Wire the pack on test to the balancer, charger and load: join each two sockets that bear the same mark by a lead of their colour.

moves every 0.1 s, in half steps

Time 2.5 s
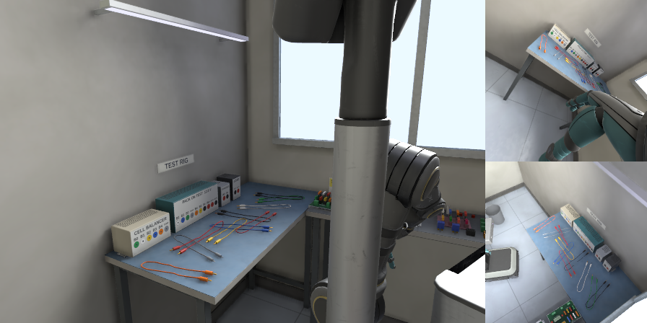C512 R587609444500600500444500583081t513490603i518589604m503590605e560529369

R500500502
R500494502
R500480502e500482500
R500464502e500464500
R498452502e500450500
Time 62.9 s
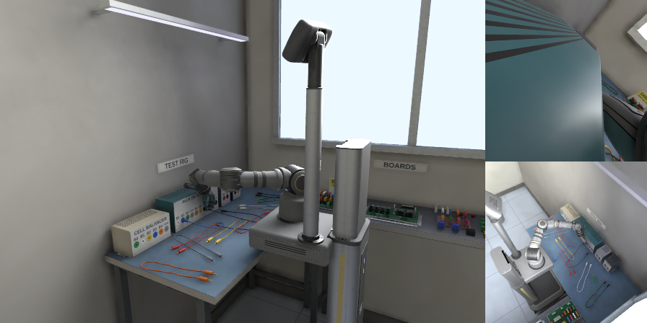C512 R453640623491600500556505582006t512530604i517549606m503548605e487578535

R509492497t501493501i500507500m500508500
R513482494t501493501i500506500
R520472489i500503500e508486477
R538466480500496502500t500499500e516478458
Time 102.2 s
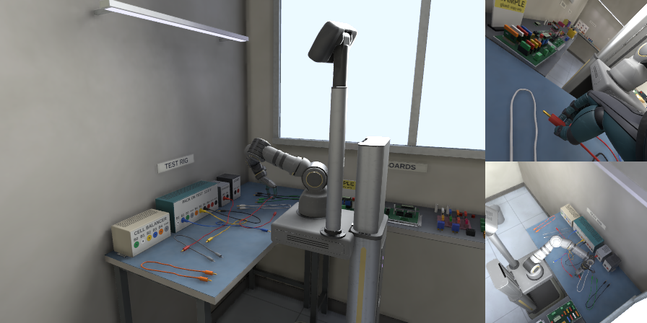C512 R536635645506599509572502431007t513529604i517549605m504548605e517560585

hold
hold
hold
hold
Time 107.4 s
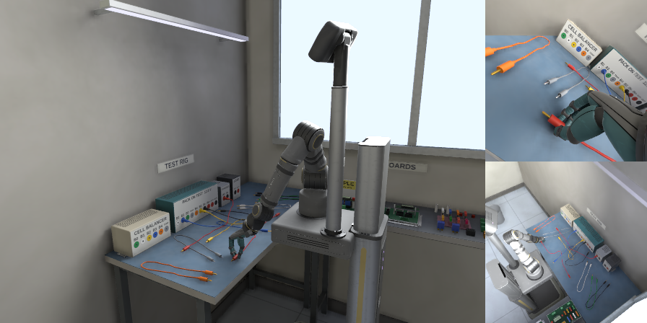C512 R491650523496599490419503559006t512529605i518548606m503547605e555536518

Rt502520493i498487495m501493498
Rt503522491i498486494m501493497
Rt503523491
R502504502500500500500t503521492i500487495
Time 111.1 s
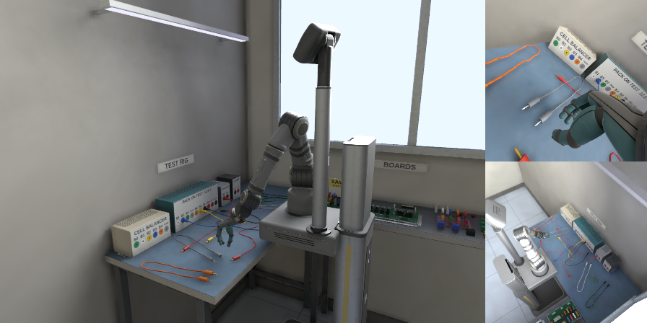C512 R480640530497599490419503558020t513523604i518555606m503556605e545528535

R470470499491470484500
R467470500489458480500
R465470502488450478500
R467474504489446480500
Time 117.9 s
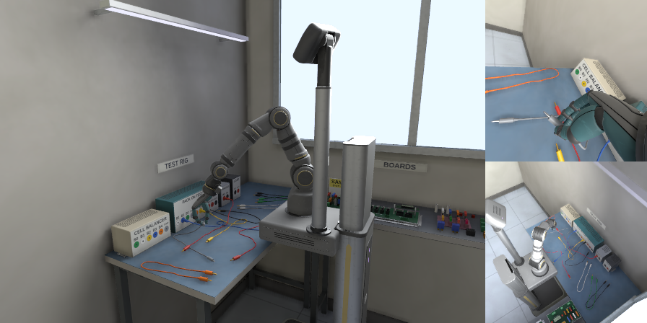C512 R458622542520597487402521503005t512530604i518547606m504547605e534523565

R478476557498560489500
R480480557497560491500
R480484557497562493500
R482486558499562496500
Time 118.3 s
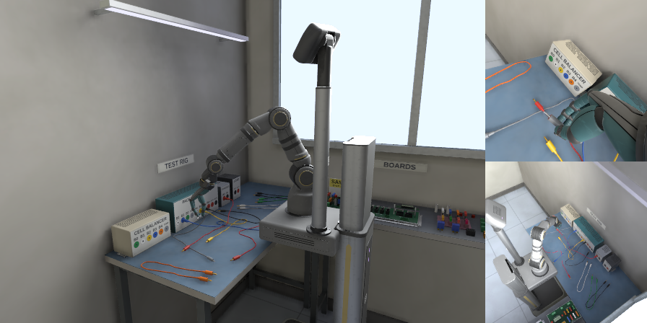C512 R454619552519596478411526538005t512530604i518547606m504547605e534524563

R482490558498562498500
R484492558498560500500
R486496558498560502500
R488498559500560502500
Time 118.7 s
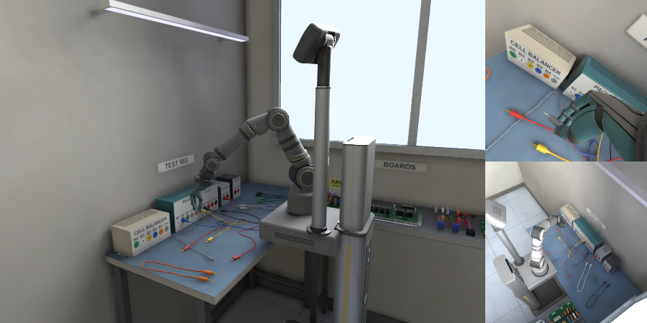C512 R450617562510595471432528567005t512530604i518547606m504547605e533524562

R488502557502562502500
R488504557504562503500
R490508557506562503500
R492512557508560503500
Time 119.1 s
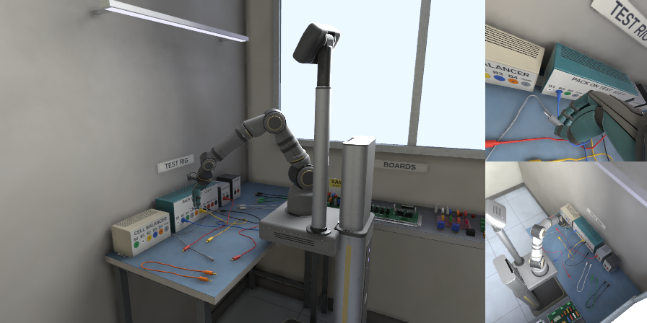C512 R448618572498596471461526588005t512530604i518547606m504547605e529526560

R494516556509560504500
R495518554509560504500
R497522552512560502500
R497528552512560502500
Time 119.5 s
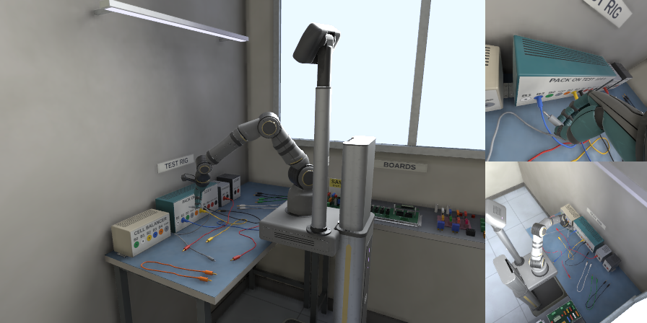C512 R446621581486597479495520598005t512530604i518547606m504547605e524530557

R501536553514560500500
R503542553514560499500
R507554552515558497500
R510562546513556496500
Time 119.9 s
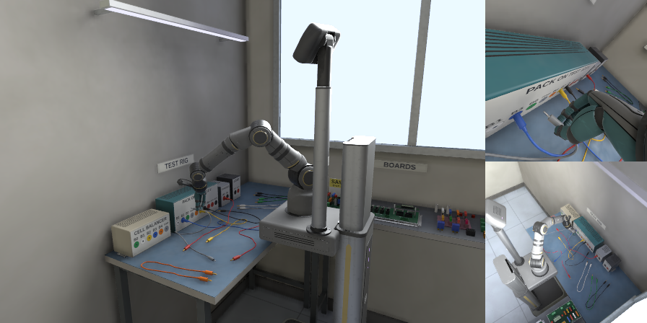C512 R446627590482598492527513595005t512530604i518547606m504547605e515538554

R513562539511546496500
R516556527509534497500
R513542517504520499500
R510528510502510498500
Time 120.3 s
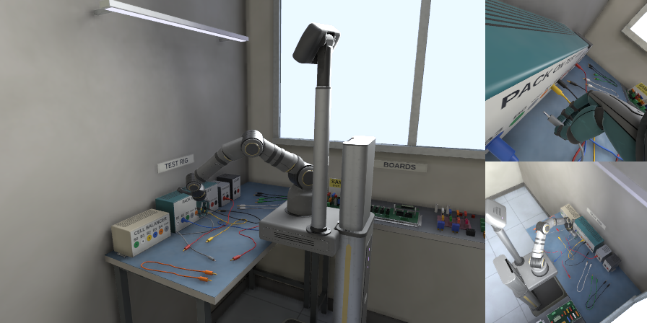C512 R449638596484599503552506585005t512530604i518547606m504547605e508547553

hold
R504504503500502500500
hold
hold
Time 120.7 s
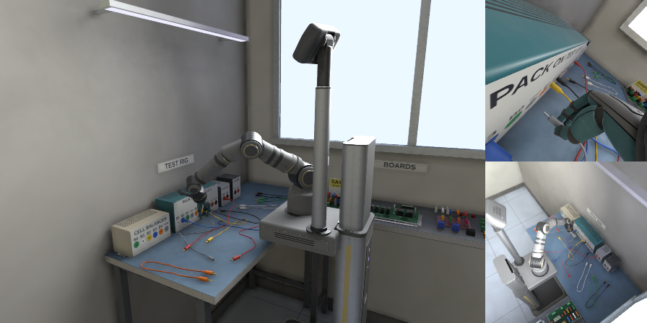C512 R450640597484599504555506584005t512530604i518547606m504547605e507549553

hold
R493500505498502498500
R484498507497504495500
R479498513497508493500
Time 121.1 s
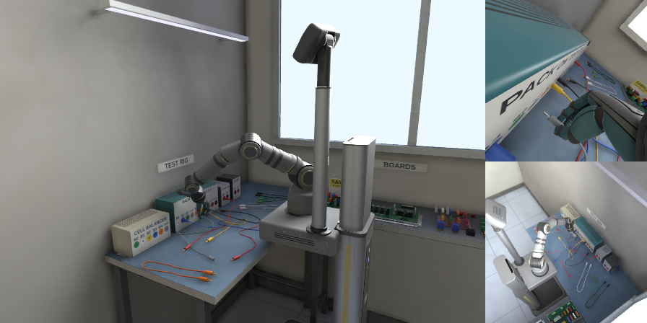C512 R448640597486599503556506583005t512530604i518547606m504547605e506550554

R478498512497508493500
R481500513497506495500
R484500511
R486500512
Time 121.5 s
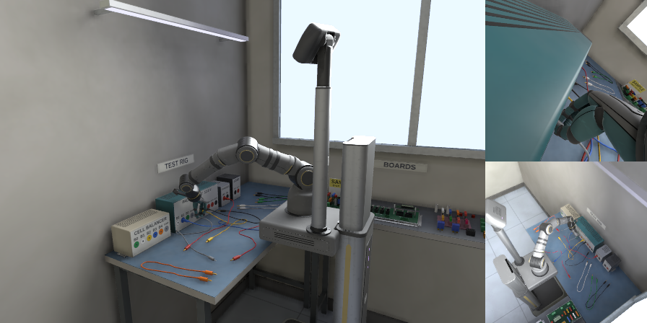C512 R445640599489599502559505581005t512530604i518547606m504547605e503554557

R488500508
R491498506
R493498507
hold
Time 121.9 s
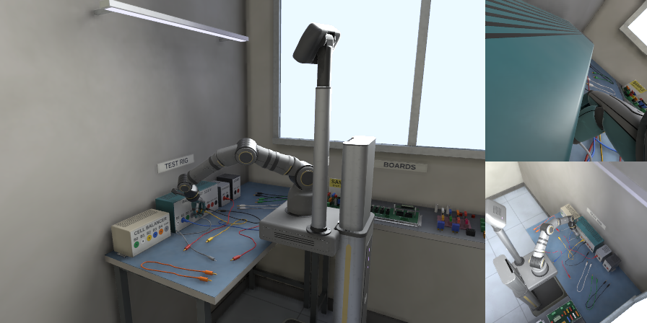C512 R443640600489599502559505581005t512530604i518547606m504547605e502556558

hold
hold
R495500505t502515495i499489496m500495498
R491500506t502516494i499488495
R488500508
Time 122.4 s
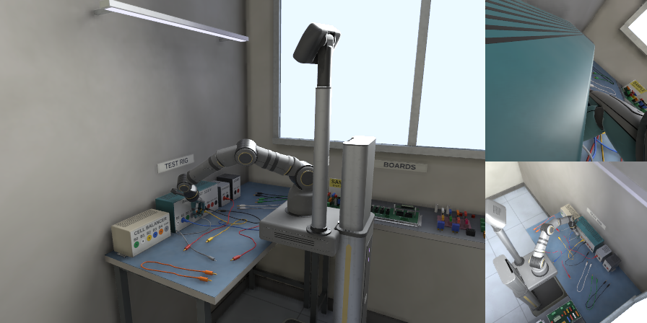C512 R442640601489599502559505581005t512530604i518547606m503547605e502557558

R488498508
hold
hold
hold
R497500504t503512496i499491497m500496498
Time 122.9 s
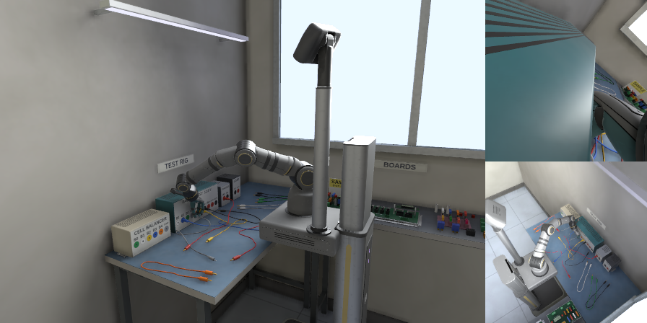C512 R442640601489599502559505581005t511530604i518547606m503547605e501558559

R500500502t501504499i500497499m500499499
R507502497500508500500t500499500i500501500m500501500
R511504494498518500500t500499500i500501500m500501500
R516506491498526498500t500498500i500502500m500502500
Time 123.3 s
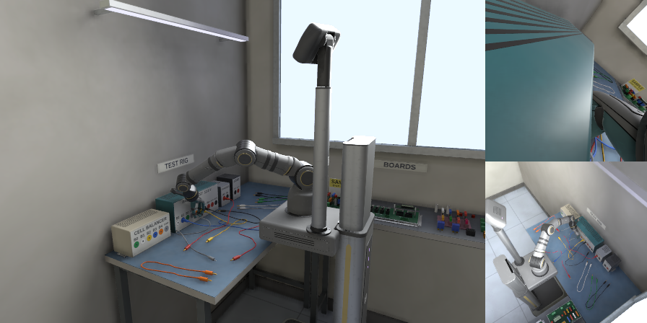C512 R442641601489599502562505578008t511528604i518549606m503548605e501558559

R518506491498528498500t500498500i500502500m500503500
R515504495t500495500i500506500m500506500
Rt501497500
hold
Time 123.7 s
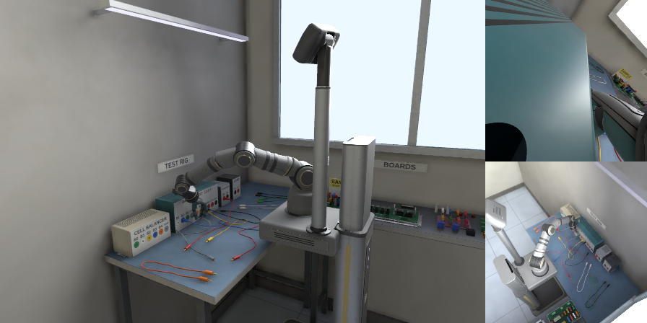C512 R445642599490599503572505570017t511524604i518554606m503553605e501559559

Ri500501499
Rt501500500
Rt501503500i500495500m501497500
Rt501505500i500496500m501495500
Ri500495500m500495500
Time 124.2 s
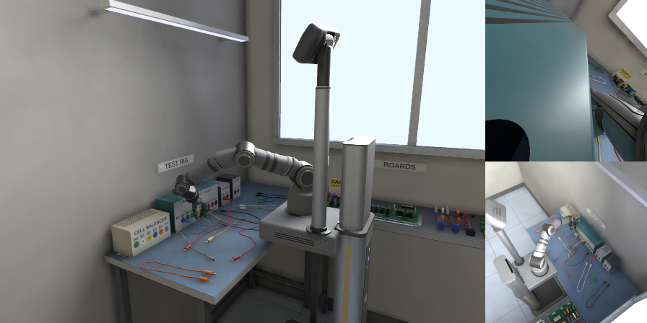C512 R445642599490599503571505570013t513526604i518552606m504552605e501559559

Rt500504500i500494500m500495500
Rt500504500m500495500
Rt500504500i500494500m500495500
Rt500501500i500494500m500495500
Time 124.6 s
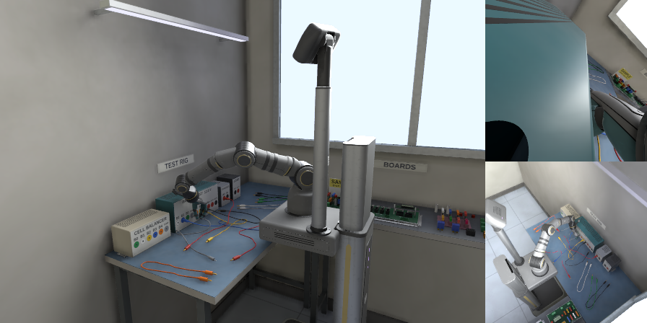C512 R445641599490599503571505570004t513530605i518546606m504547606e501559559

Rt500499500i500494499m500494500
Ri500499499m500494499
Rt500501499m500493499
Rt500507498i499496498m500498498
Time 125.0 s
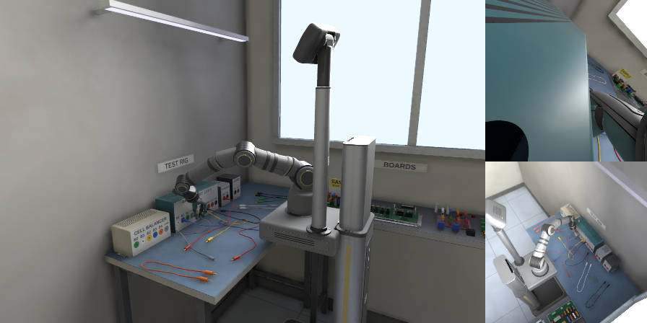C512 R445641599490599503571505570004t513527605i518544605m503543606e501559559

Rt501514496i499492497m500497497
Rt502519494i499488496m501495496
R500500502500502500500t502519493
hold
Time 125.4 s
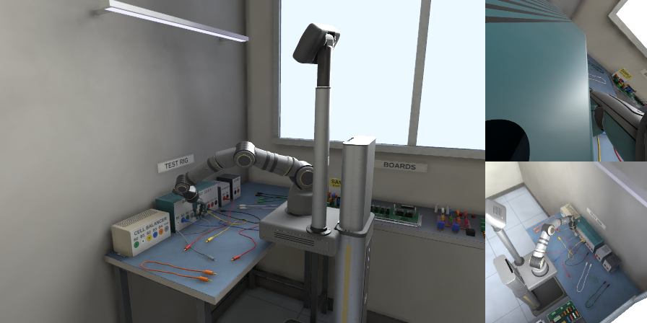C512 R445642599490599503571505570000t512530605i519543606m503543605e501559559

hold
hold
R497496506
R492494509
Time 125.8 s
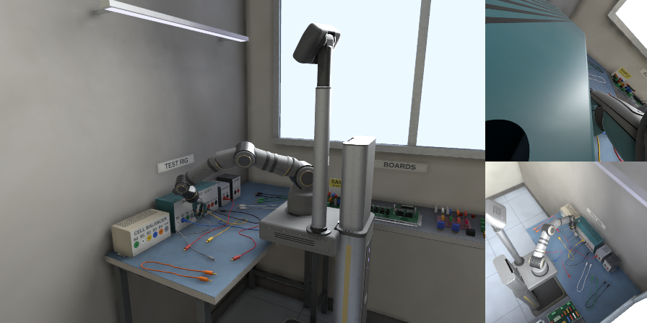C512 R445641599490599503572505569000t512531604i520543606m504543605e501559559

R488494512
R483494513
R481494513
R484494509
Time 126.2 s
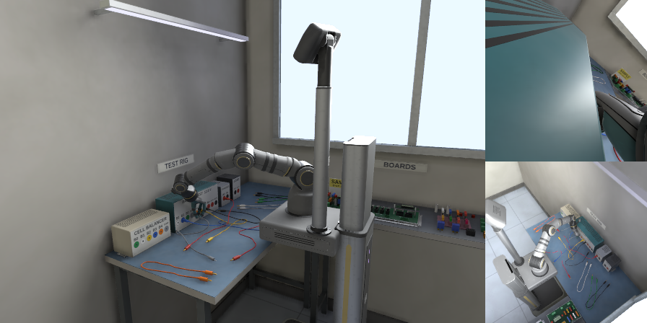C512 R444641600491600503572505569000t512531604i520544606m504543605e500561561

hold
R486500508
R486504508
R486506508
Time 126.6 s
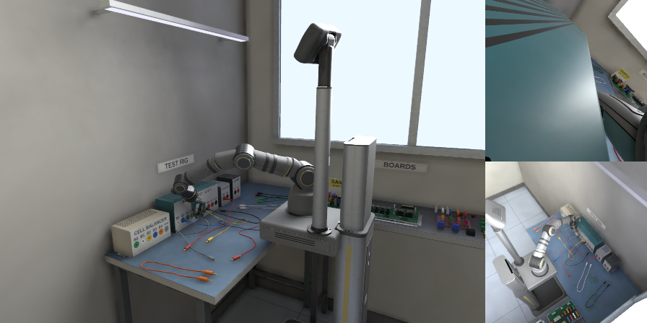C512 R444641600491600503572505569000t511532604i520544606m504543605e499562561

R484502507
R484498507
R489496506
R493496507
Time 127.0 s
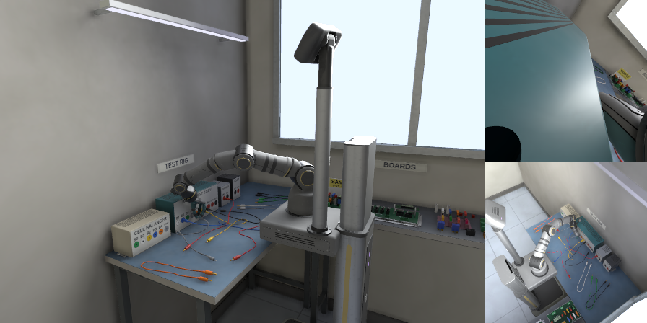C512 R443641600491600503572505569000t511532604i520545606m504543605e499562561

R497496506
R501496504
hold
hold
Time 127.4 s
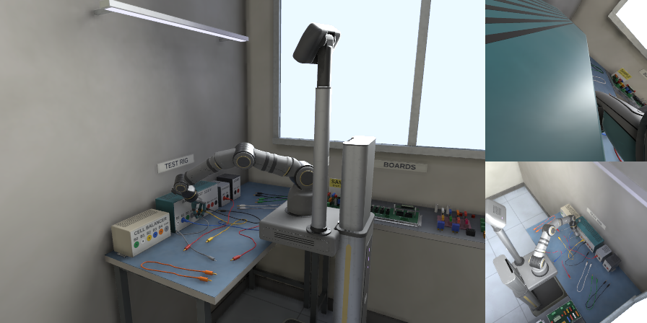C512 R444641600491600503572505569000t511532604i520543606m504543605e500561560

hold
R497496506
R495494505t502510497i497493497m500498499
R497492504t502500499i498503499m500506500
R502490500t501493500i499512500m500512500
R511478496500494502500t501491500i500512499m500512500
R522466490500490502500t501491500i499510499
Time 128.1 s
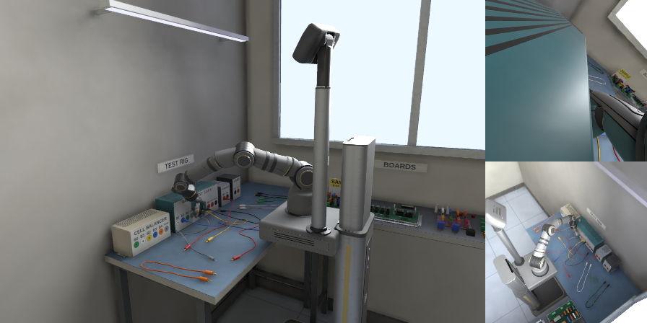C512 R444640600490599503572505569010t512528604i518550606m504551605e501559560

R534462482500478502500t501496500i499504499m500503500e538430480
R543468477500468502500i499501500
R543478475500464502500
R539482476500468502500
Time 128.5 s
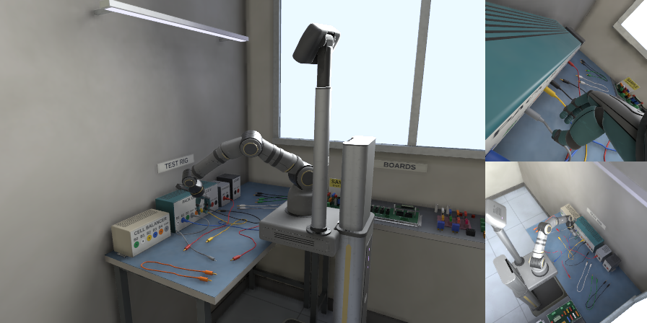C512 R450634596488599501559506581021t513522604i517556605m504556605e508546556

R525490486500480502500
R513494494
hold
hold
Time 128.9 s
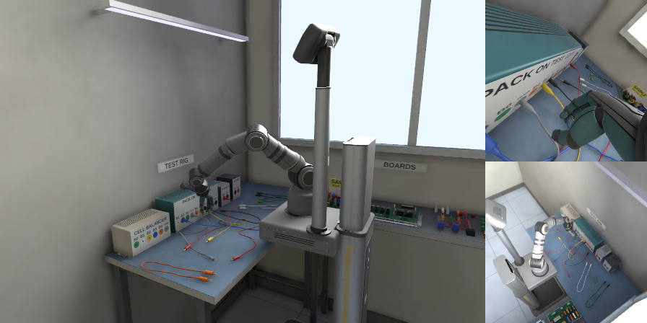C512 R454633594487599500551507585021t513522604i517556605m504556605e512541554

hold
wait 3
R501490504500490500500t500499500i500501500m500501500
R501482506500480500500
R503478509500464500500
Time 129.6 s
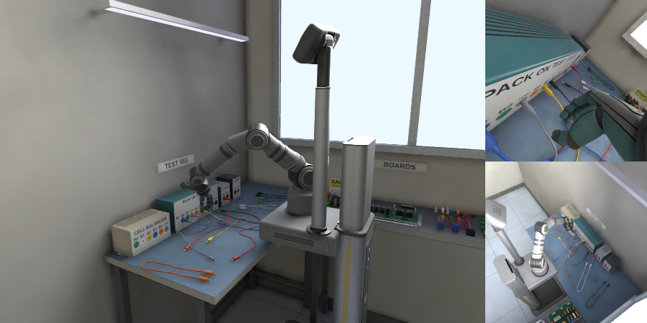C512 R454631595487599499545507589023t513522604i517557605m504557605e513540554

R506484511500452500500
R508488514500444500500
R507492516500442500500
R507494516500442500500
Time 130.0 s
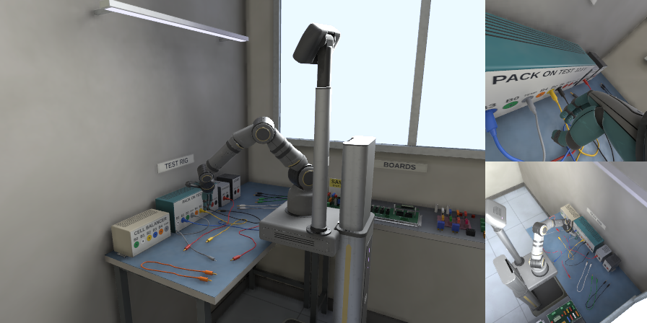C512 R455629596488599495514507599023t513522604i517557605m504557605e519534556

R505496515500442500500
R507498516500442500500
R508498514500442500500
R508498514500442500500
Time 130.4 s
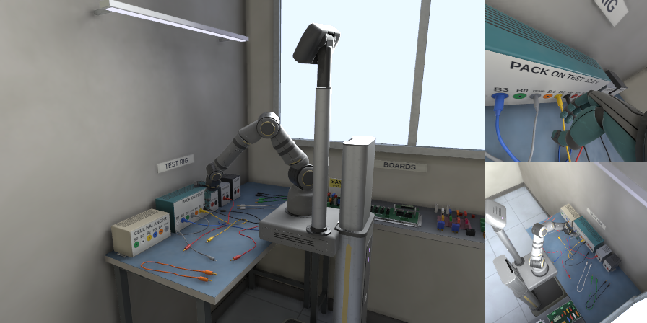C512 R456629599491599491478507597023t513522604i517557605m504557605e524530559

R506500513500442500500
R505500515498442500500
R505502515498442500500
R505502515500442500500
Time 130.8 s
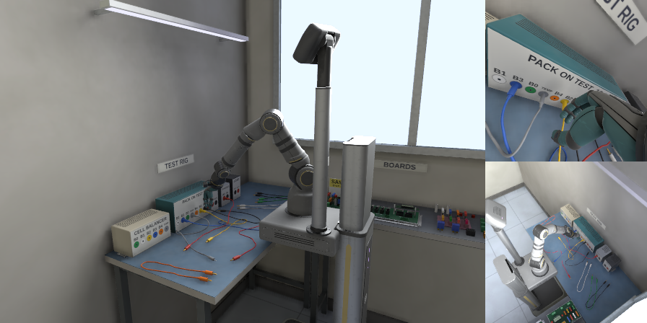C512 R457629601495599488445507583023t513522604i517557605m504557605e528527564

R506504513500442500500
R506504513500442500500
R507504516498442500500
R507502516498442500500
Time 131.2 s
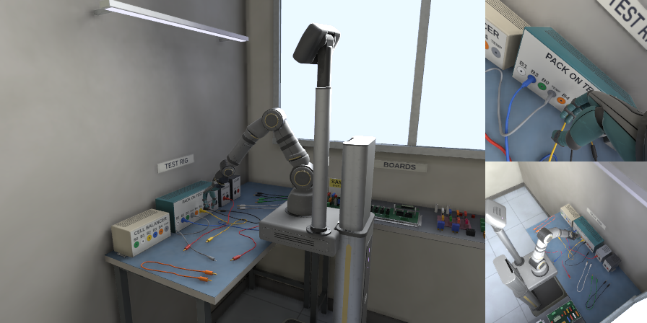C512 R458630603500599487420508559023t513522604i517557605m504557605e532526574

R506502513500442500500
R504502513500442502500
R502502511500446502500
R502500511498456502500
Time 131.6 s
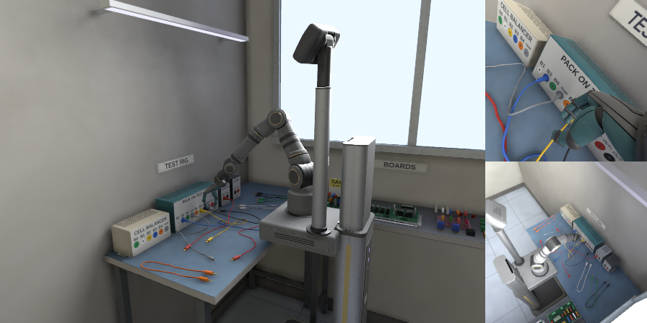C512 R459630605504599488405507529023t513522604i517557605m504557605e539528593

R501498506498466502500
R501498504498478500500
R500498502500486500500
hold
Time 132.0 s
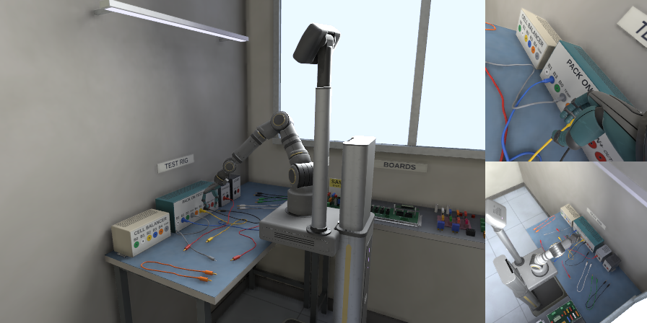C512 R459630605506599489401507516023t513522604i517557605m504557605e544533603

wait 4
R500502500
R500502498
hold
hold
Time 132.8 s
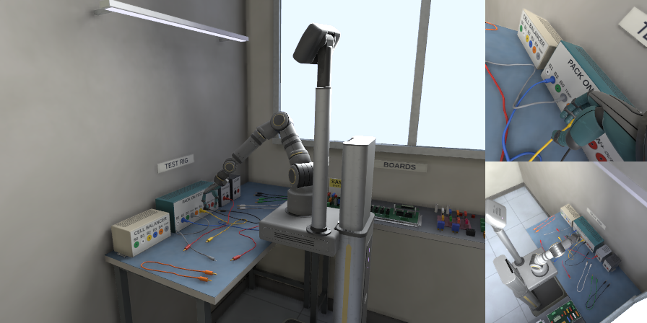C512 R459630605505599489401507515023t513522604i517557605m504557605e544533603

hold
B500501500
B498507500
B496519500
B492533499
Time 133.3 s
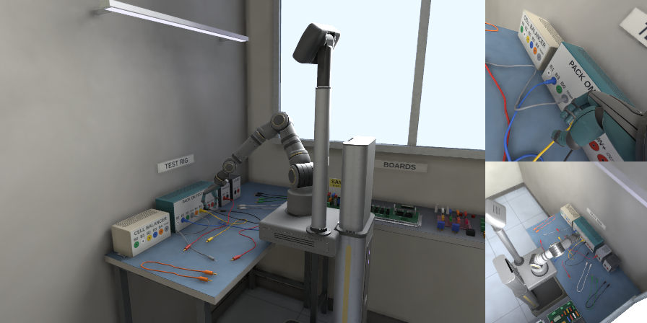C512 R459630603505599488401507515023t513522604i517557605m504557605e543533600

B490546499
B487555499
B486561499
B486563498
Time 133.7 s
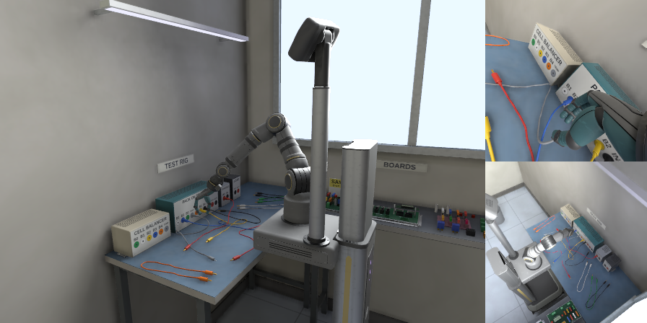C512 R452630582505599489401507515023t513522604i517557605m504557605e536533580

B486562498
B487557499
B489549499
B492538499
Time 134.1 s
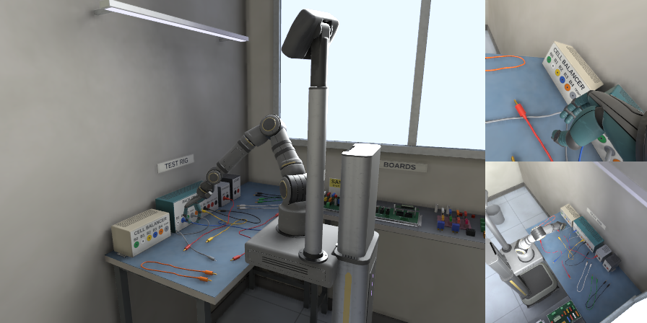C512 R444630559505599489402507516023t513522604i517557605m504557605e528533557

B494525499
B497511500
hold
hold
